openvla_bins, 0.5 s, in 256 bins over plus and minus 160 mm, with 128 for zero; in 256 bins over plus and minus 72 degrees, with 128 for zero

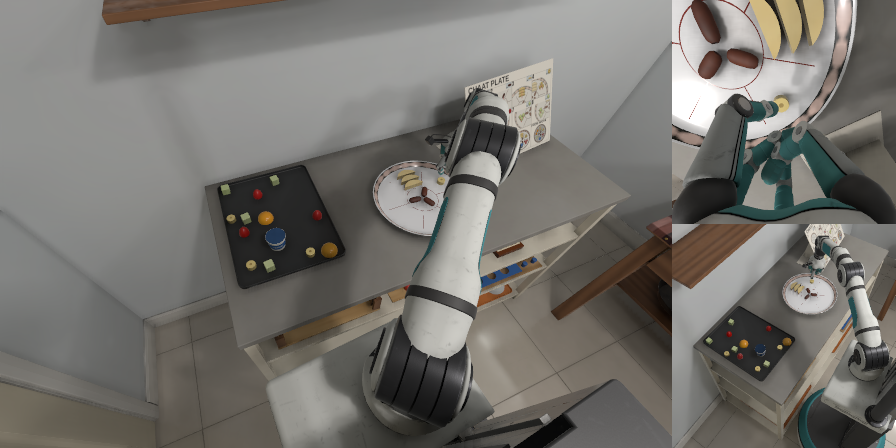R 373 -189 1062, -7 53 85, 80 -48 37, 33, tips 0 -25 146, -20 7 92, 14 20 147, -14 20 147, 13 4 120. Base. Camera 1640, 0 -61 -79

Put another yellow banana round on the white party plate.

101 135 108 128 118 115 80 128 121 128 233 94 158 132 133 128 124 134 128 27 96 140 128 128 128
